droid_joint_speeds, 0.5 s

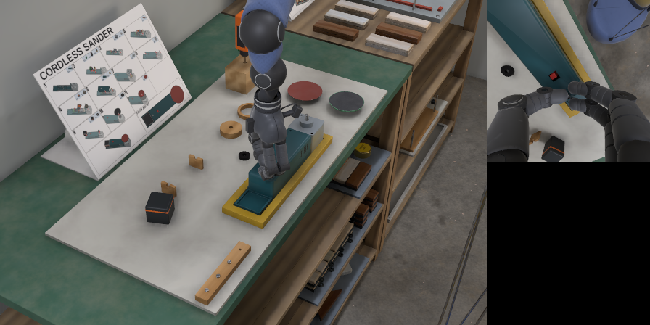R joints 92 26 -123 111 -59 -9 48, 637 -94 97, 0 0 -100, -56 83 0, 0, tips 0 -13 159, 15 8 159, -15 11 160. Torso joints 926. Base. Camera 438 1167 1158, 15 -76 -63, -98 -19 0

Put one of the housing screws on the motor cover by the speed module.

[0.00, 0.00, 0.00, -0.01, 0.00, 0.00, 0.00, 1.00, 0.000, 0.000, 0.000, 0.000, 0.000, 0.000, 0.000, 0.000, 0.000, 0.000, 0.000, 0.000, 0.000]
